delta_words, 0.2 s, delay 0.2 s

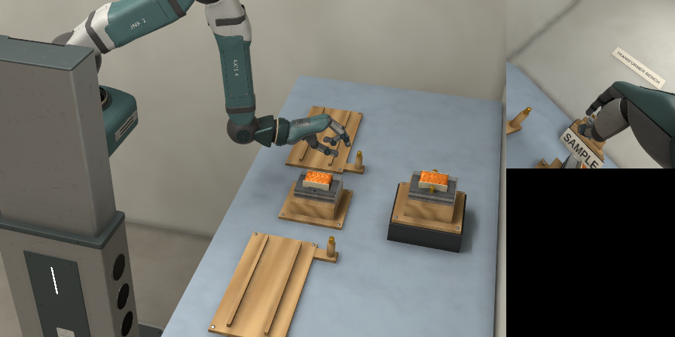R 201 943 1447, 71 71 1, 71 -71 1, 11, tips 15 28 124, 16 65 126, 6 43 75. Base. Camera 1082, 0 57 82, 100 0 0

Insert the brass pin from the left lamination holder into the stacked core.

R right 0 tipaway 0 open 1t500500500i500500500m500500500 B582500500
